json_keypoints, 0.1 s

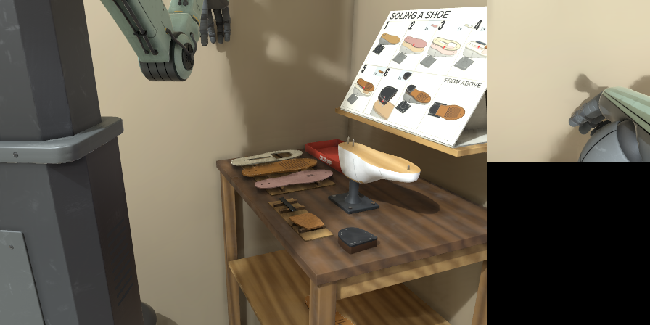R 714 -44 1187, 0 0 -100, 100 0 0, 115, tips 19 -13 148, 27 125 149, 5 126 150, -16 126 145. Camera -494 -342 1236, 93 16 -33, 16 -99 -3
{"arm": {"points": [713.6, -43.8, 1306.7, 646.1, -43.8, 1186.6, 781.3, -43.8, 1186.8], "thumb": [19.3, -12.7, 147.6], "index": [27.3, 125.1, 149.1], "middle": [5.1, 125.7, 149.9], "ring": [-16.3, 126.1, 145.5]}}

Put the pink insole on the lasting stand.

{"arm": {"points": [713.7, -43.8, 1282.6, 646.1, -43.8, 1162.6, 781.3, -43.8, 1162.6]}}
